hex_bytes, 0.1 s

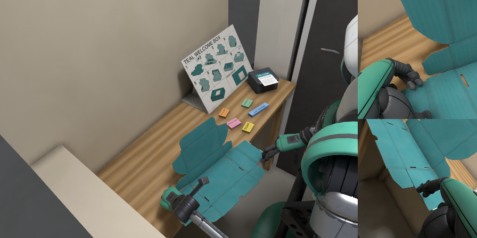R 295 885 609, -15 99 2, -98 -15 14, 96, tips 15 -12 123, 24 106 124, 6 106 125, -10 40 66, -21 39 60. L -108 891 460, 13 97 19, 73 3 -68, 44, tips 15 -17 125, 24 -76 126, 6 -77 125, -10 -40 66, -21 -39 60. Base. Camera 910, -9 70 71, 99 13 0

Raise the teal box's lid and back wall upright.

800800800800800800000800800800800800800800800800800800800800800800800800800800800800788800800800800800800800800800800800800800800800800800800
